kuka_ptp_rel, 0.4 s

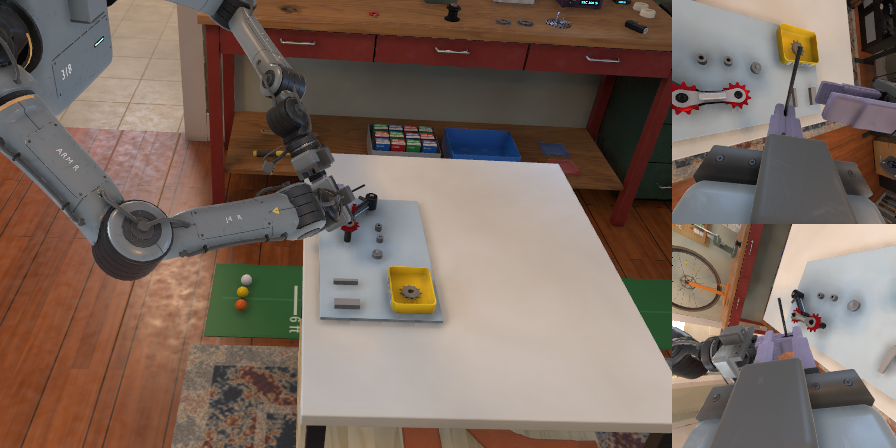R joints 49 22 -68 75 -36 11 91, 552 93 184, 15 90 -41, 57 -42 -71, 25. L joints 50 51 -81 107 -22 -30 112, 531 130 138, 57 -41 -71, -15 -90 40, 3. Torso joints 526. Base. Camera 642 -1099 984, -6 81 -59, 99 13 7

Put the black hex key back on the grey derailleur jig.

R: PTP_REL {A1 0.39, A2 -5.89, A3 -1.21, A4 -6.79, A5 1.23, A6 0.16, A7 -1.84}
L: PTP_REL {A1 -0.02, A2 -0.09, A3 -0.01, A4 -0.02, A5 0.03, A6 -0.05, A7 0.01}
L: GRIP(0.0)
